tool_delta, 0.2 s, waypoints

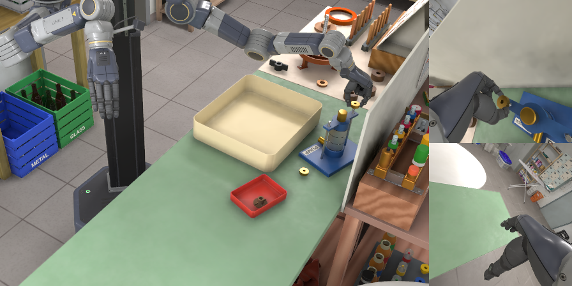R -229 874 1222, 0 100 0, 21 0 -98, 96, tips 15 -12 123, 21 106 124, 4 106 125, -13 107 122, -28 104 102. L 515 1071 1531, 0 100 0, -100 0 -1, 13, tips 15 -27 124, 16 -65 126, 6 -45 63, -10 -43 56, -22 -42 51. Base. Camera 1268, 3 64 77, 100 -5 0

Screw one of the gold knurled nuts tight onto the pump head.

R500500500500500500500t500500500 L500499507500500500487t501485496i502515496m500500501r500501500l501500500 B500500500
